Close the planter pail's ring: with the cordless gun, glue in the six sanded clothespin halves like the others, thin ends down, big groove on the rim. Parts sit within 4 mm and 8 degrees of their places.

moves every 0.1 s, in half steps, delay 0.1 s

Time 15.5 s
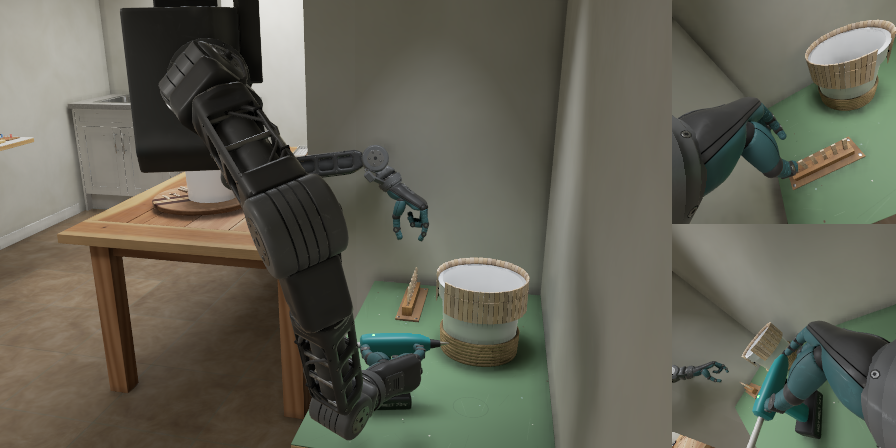C518 R520645502496513599600500504054t515500625i515594625m506543574r490540566e485560425 L546641645496599488403499526023t515480624i516428625m506457575r490460566e436594654

R502560530 L519552523t500497500i499504500
R499546525 L509548513498500500500t500496500
R499532516 L505544505t500498499i500503499m500500499
R500514508500500500500 L500536500t500493498i501507498m500500498r500500498
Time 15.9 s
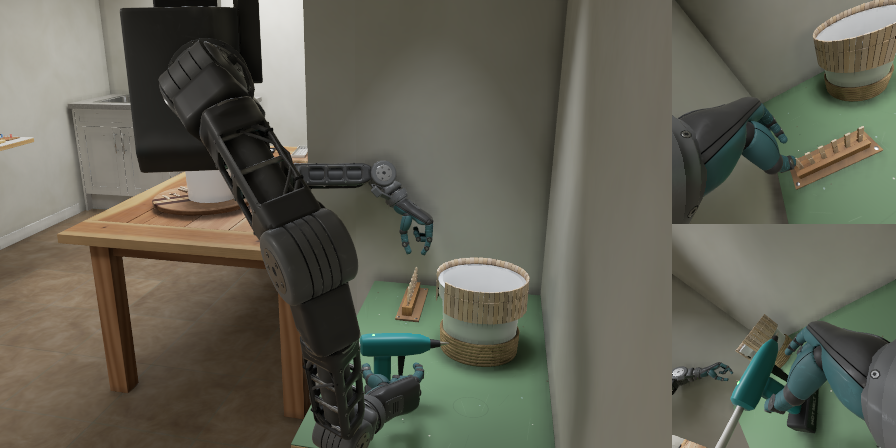C518 R521658508497510599600500503054t515500624i515594626m506543574r490540566e487572435 L550652650496599484404500526013t515474624i515435625m506457575r490460566e442594653

R500504502 L500526498t500498500i500502500m500499500r501500500
L500512500t500496499i500505499m500500499r500500499
Lt501494499i501506499m500500497r500500497
L500500500t500502501i500496501m500500501r500500501
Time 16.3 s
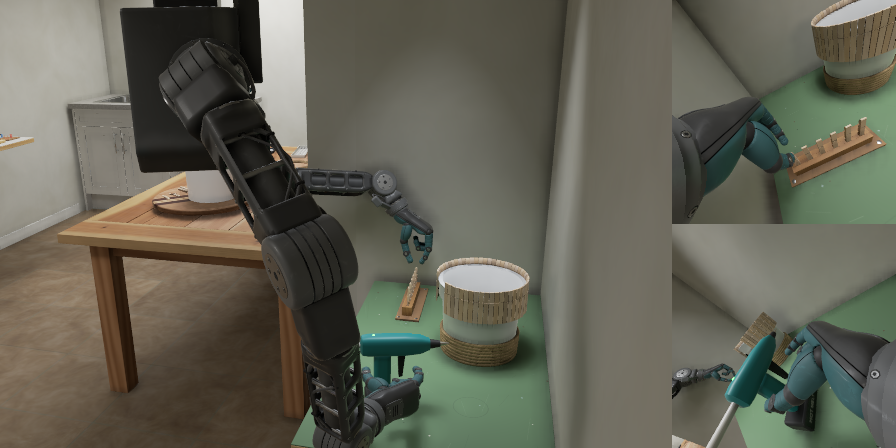C518 R521659509497510599600500503054t515500624i515594626m506543574r490540566e487574437 L550658650496599484404500526007t515469624i516439625m506456574r491460565e443595652

Lr500500502
R500500500 Lm500500502
Li499498500m500500501
hold
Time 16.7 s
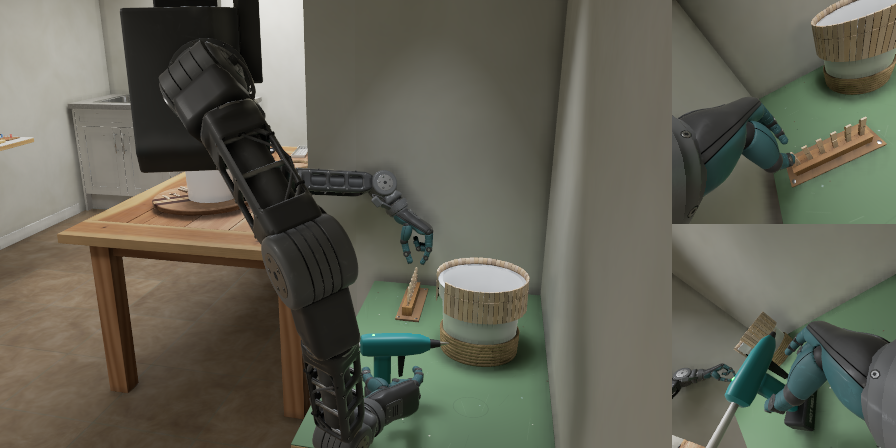C518 R521659509497510599600500503054t515500624i515594626m506543574r490540566e487574437 L550658650496599484404500526010t515471625i516435625m506457574r490460566e443595652

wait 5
R498496511t500503500i500498500 L502510500t500496499i500501500
R496494523500498500500t500508501i501493501m500500498r500500498 L502522502t500492498i501506499m500500498r500500499
R498496531t500502500i500498500m500501500r500500499 L502528502500502500500t500497500i500501500m500500499r499500500
R499500535t500498500i500502500m500500501r500500501 L502528502t501494499i501505499m500500499r500500499
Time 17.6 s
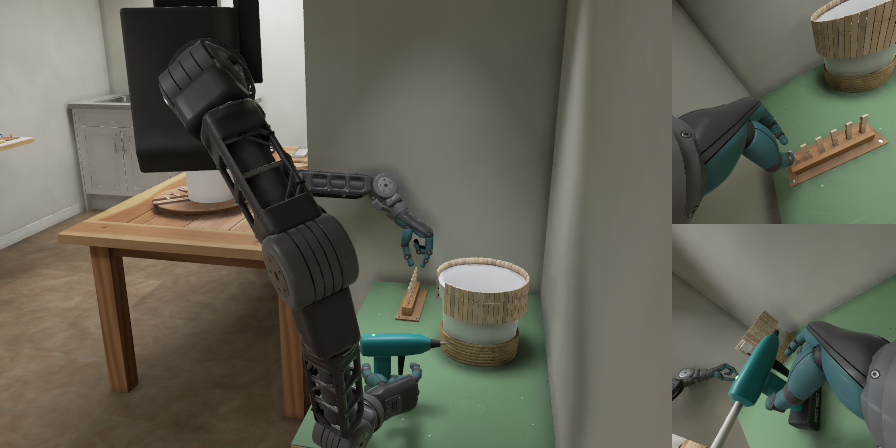C518 R520659511496510599600500504050t515502625i515591626m506543574r490540566e487574437 L551660650496599484404500526006t515468624i515437625m507457574r490460566e443595651

R498504533m500500501r500500501 L502524500500502500500t500503501i500498501m500500501r500500501
R497504525r500500501 L502518500t500497499i500504499m499500500r500500499
R498502513 L500510500t499503501i499498501m500500501r500500501
Li500500501
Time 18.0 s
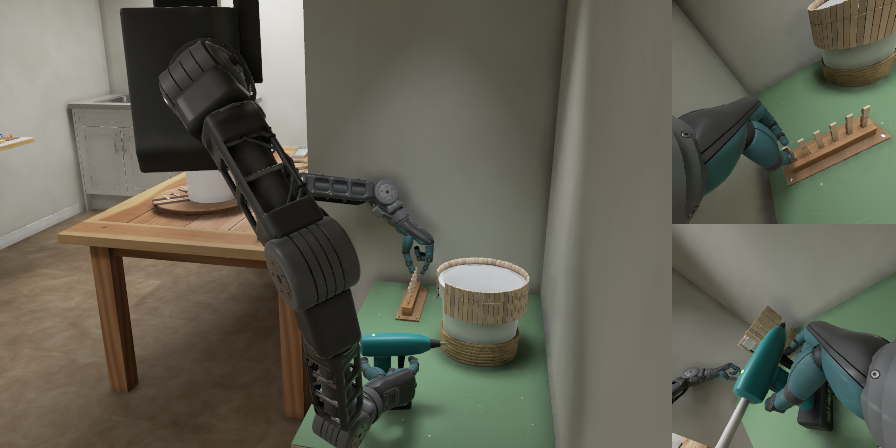C518 R520659518496510599600500504053t515501625i515593626m506544574r490540566e488576439 L551665650495599484404500528002t515465624i516440625m506457574r490460566e446596650

hold
Rt500503500i500497500 Lt500495500i501506500
Li500507500
Rt500503500 Li500507500
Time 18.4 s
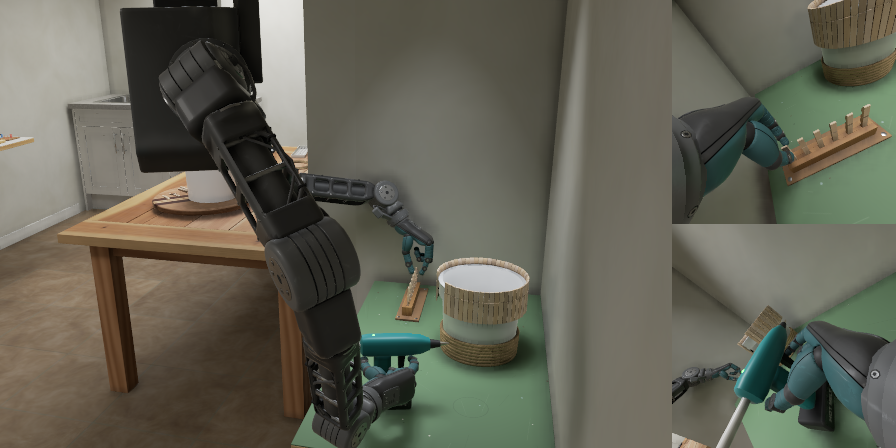C518 R520659518496510599600500504051t515502625i515591626m506544574r490540566e488576439 L551666650495599484404500528001t515465624i516442626m507457574r490460566e446596650

Rt500503500i500497500 Lt500501500i501506499
Rt500503500 Lt500496499i501506498m500500499r500500499
Rt500503500i500497500 Lt501489497i502510496m500500497r500500497
Rt500503500i500497500 Lt502483494i502512494
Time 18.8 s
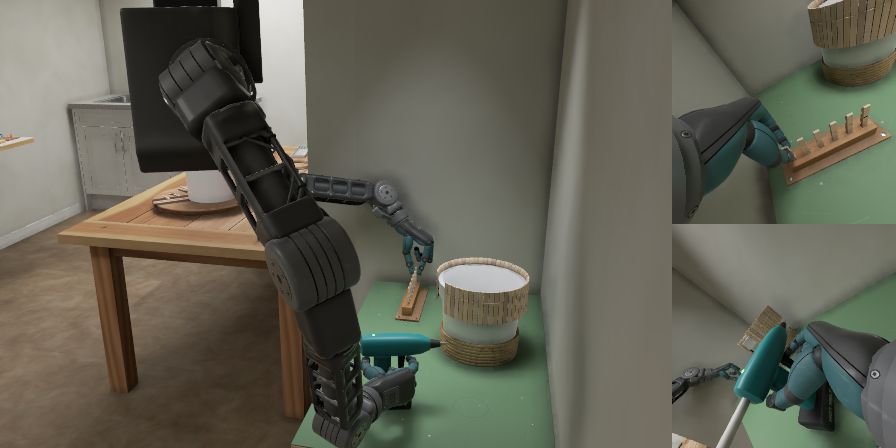C518 R520659518496510599600500504046t515505625i515588626m506544574r490540566e488576439 L551666650495599484404500528000t515464625i516447626m507457574r490460566e446596650

Rt500503500i500497500 Lm500500497r500500497
Rt500503500i500497500 Li503514495m500500497r500500497
Rt500503500i500497500 Lm500500497
Rt500503500i500497500 Li502515494m500500497r500500497
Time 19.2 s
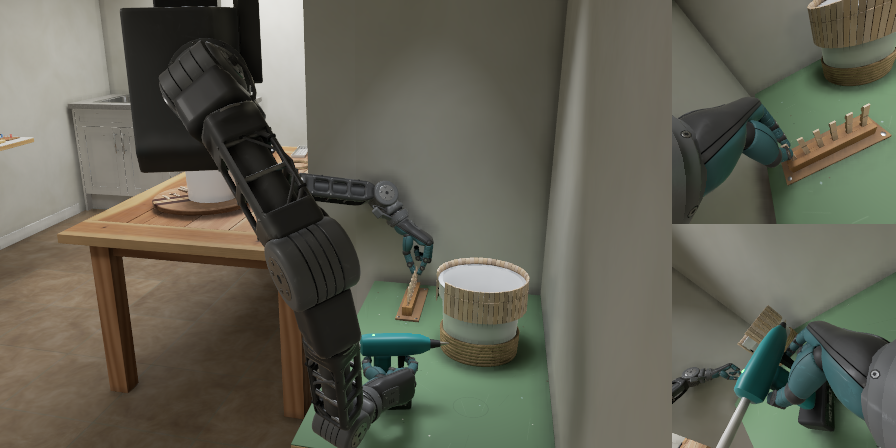C518 R520659518496510599600500504041t515509625i515585626m506544574r490540566e488576439 L551666650495599484404500528000t516461624i518446626m507456570r490460562e446596650

Rt500503500i500502500
Rt500503500 Lm500500497r500499497
Rt500503500
Rt500503500i500502500 Lm500500497r500499497
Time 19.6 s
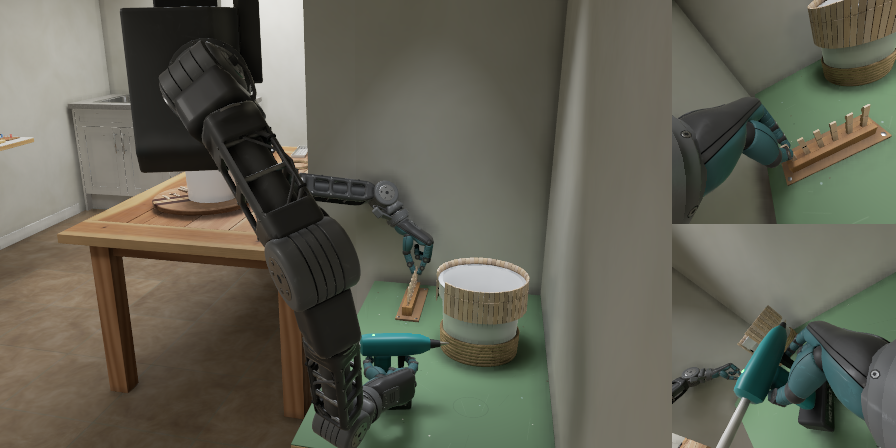C518 R520659518496510599600500504038t515512625i515586626m506544574r490540566e488576439 L551666650495599484404500528000t515462624i516447625m507456566r490459559e446596650

Rt500503500
Rt500500499i500499500
Rt500504499i500494500m500500498r500500498 Lm500499498r500499499
Rt500508499i500490500m500500497r500500497
Rm500500497r500500497
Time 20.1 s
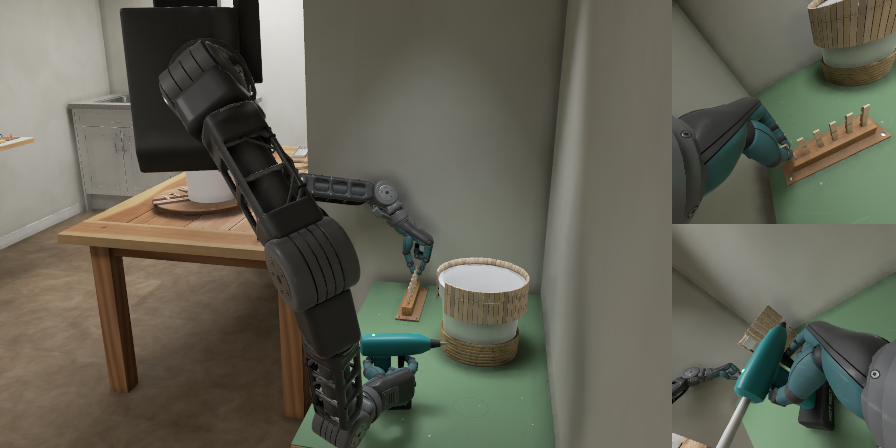C518 R520659518496510599600500504037t515513624i515586626m506544574r490540566e488576439 L551666650495599484404500528000t515461624i516447625m507456564r490458556e446596650

R500498500t500510499i501491499m500500497r500500497 L500498500
R500488500t500511499m500500497r500500497 L500488500
R500478502m500500497r500500497 L500476500
R502474512t502510499i501491500m500500497r500500497 L502468500
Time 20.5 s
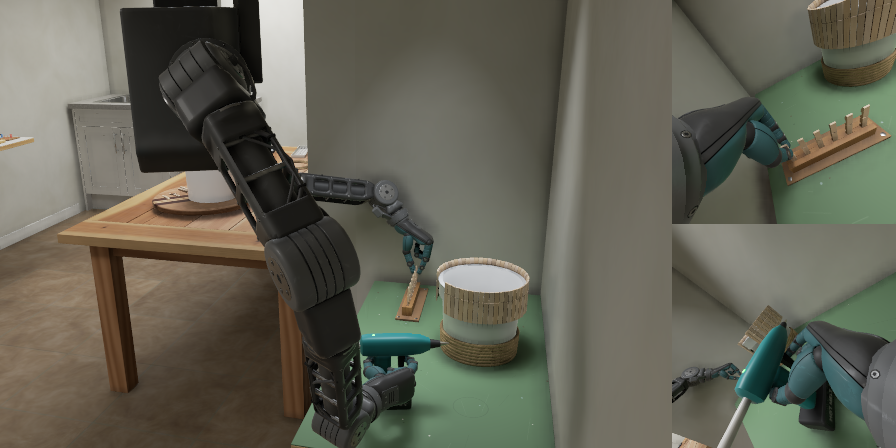C518 R520659518496510599600500504035t514515624i515584625m506544570r490540562e488575438 L551665650495599484404500528000t515461624i516447625m507455563r490458556e445596650

R501478524500502500500t504510499m500500497r500501497 L502462502e493498504
R498482543500506500500 L500448502
R495486558502510502500t505509500i501490500m500500497r500501498 L500432500
R494488573502512502500 L500412498
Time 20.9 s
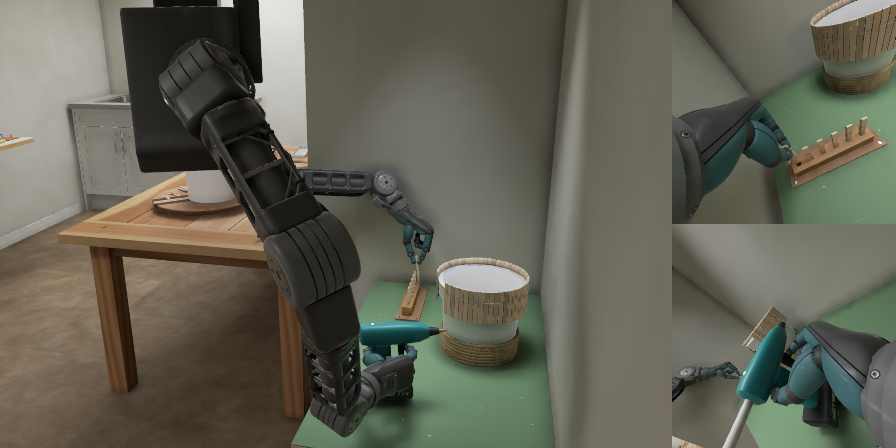C518 R520655523498511599600500502034t513515624i514585625m506544566r490541558e488574437 L551656650495599484404500528000t515461624i516447625m507455563r490457556e443595652

R493490579502512502500 L500402492498496500500
R491492579500514500500t503510499m500501498r500501499 L502408477498490500500
R488494580500514500500e495534538 L502422461500482500500
R481496577502514502500 L502438438500472500500
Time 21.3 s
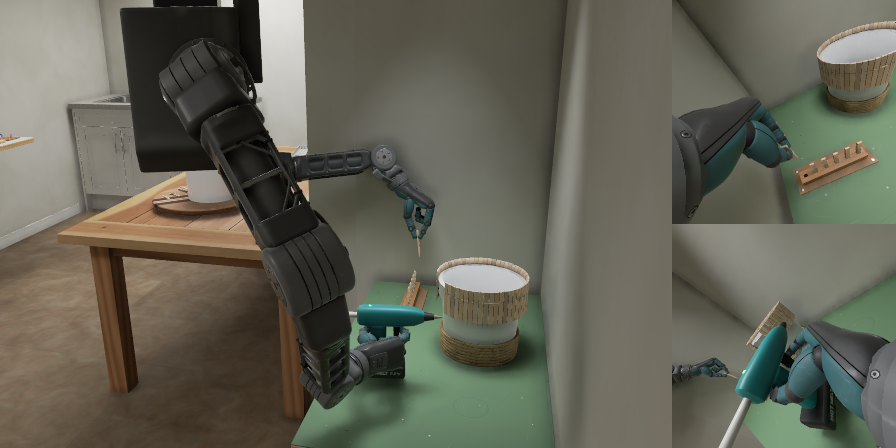C518 R519653538507510599600501493035t514515625i514585625m506544564r490542557e486580442 L551637648496599484403500524000t515461624i516447625m507455563r490458556e441593655

R481496577502514502500 L503450424498466500500
R483496577500514502500 L504456418498462500500e501530443
R485496578500514502500 L504456418500462502500t503486495i502513495r500499500e507532435
R492498573502512502500 L503458414500462500500
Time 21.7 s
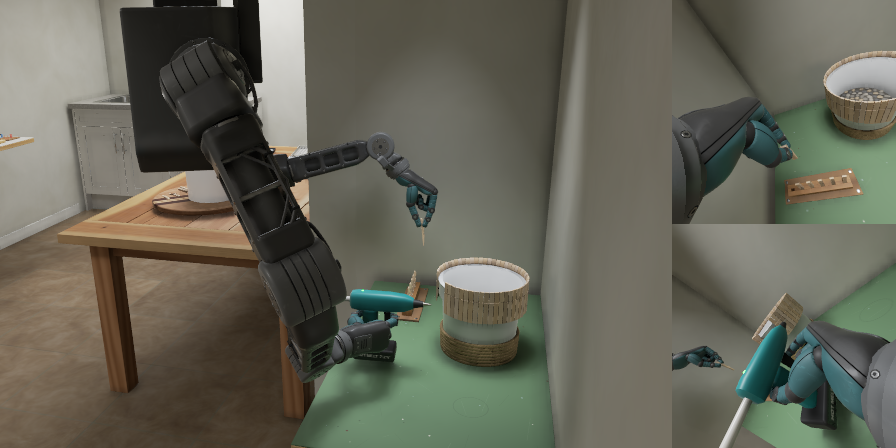C518 R516653555517509598598502482035t514515624i514585625m506545563r490542556e484588451 L552626634500599483400500501000t515461624i516447625m507455563r490457556e439597648

R496498570502512502500 L503460414500466500500
R505496566500510500500 L504468409500472500500
R509498565500510500500 L507474403500480500500
R515498562500510502500 L505484395e532508457
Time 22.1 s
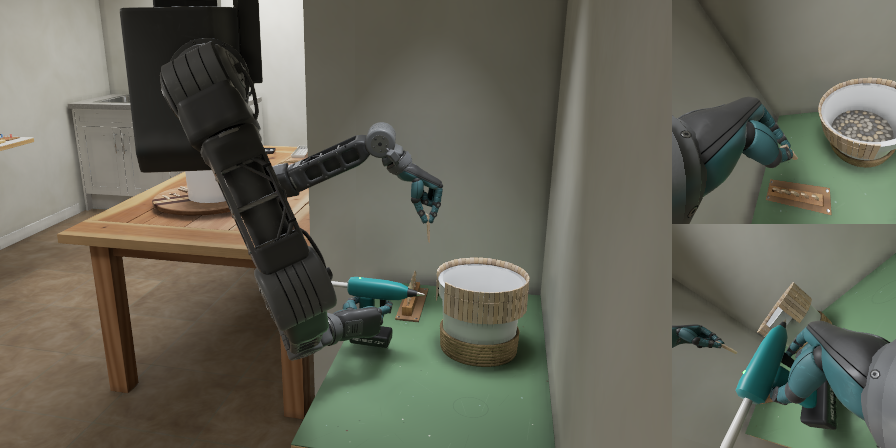C518 R515653570525508596597503474035t514515624i514585625m506545563r490542556e480595463 L553618616504599484403500476000t515461624i516447625m507455563r490457556e443602634

R513498563500510502500 L507490391500496500500e537500482
R513498556500508502500 L506496397e543494500
R514498548500506500500 L503496405e539494490
R511498535500504500500 L502498420e535494489
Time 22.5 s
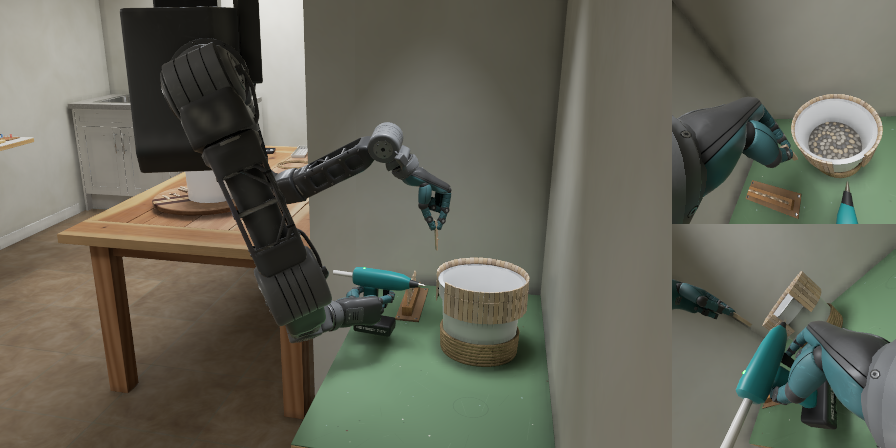C518 R518653583532508594595504468035t514515624i514585625m506545563r490542556e479599475 L554615593505599484404501471000t515461624i516447625m507455563r490457556e450603628

R507498525500504502500 L501498434e533492493
R502498512 L503498454e529492502
R501498504 L502500469e521494504
L501500484
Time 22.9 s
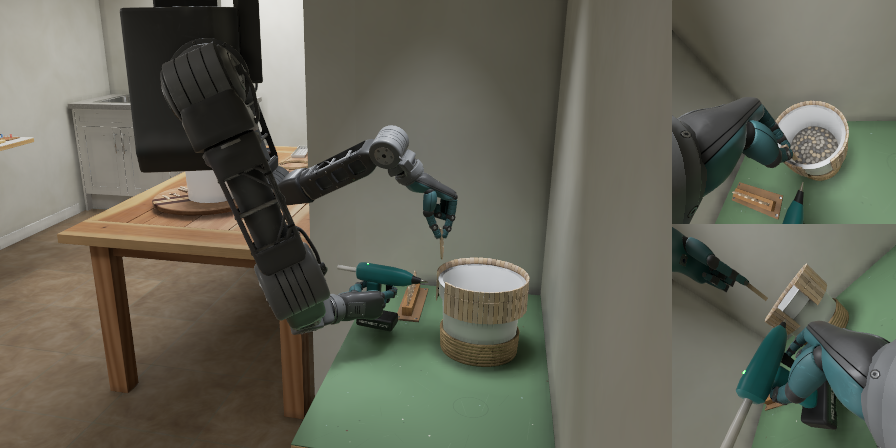C518 R520653588534508594594505465035t514515624i514585625m506545563r490542556e478600481 L554615579505599485404501471000t515461624i516447625m507455563r490457556e457602627

Rt504509499r500501500
hold
hold
hold
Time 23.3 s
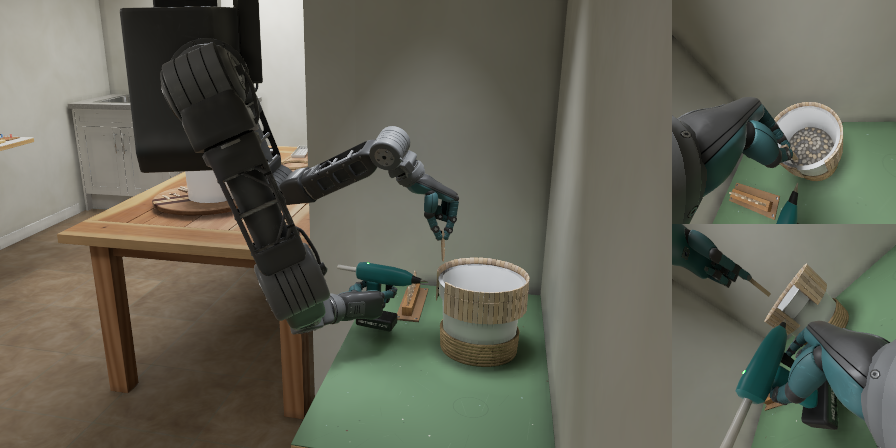C518 R520653588534508594594505465035t514515624i514585625m506545563r490543556e478600480 L554615577505599484404501471000t515461624i516447625m507455563r490457556e458601627

hold
hold
hold
hold
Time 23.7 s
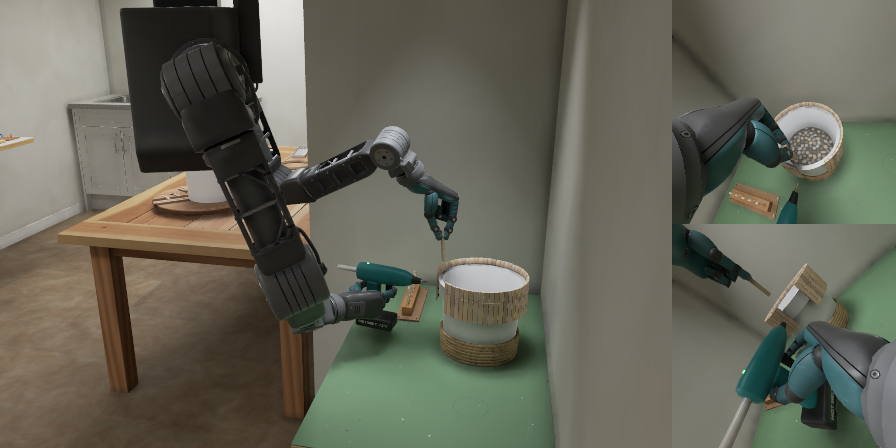C518 R520653588534508594594505465035t514515624i514585625m506545563r490543556e478600480 L554615577505599484404501471000t515461624i516447625m507455563r490457556e458601627

L498506500501506504500
L494514501499512506500
L491524504500520508500
L488532502500526508500
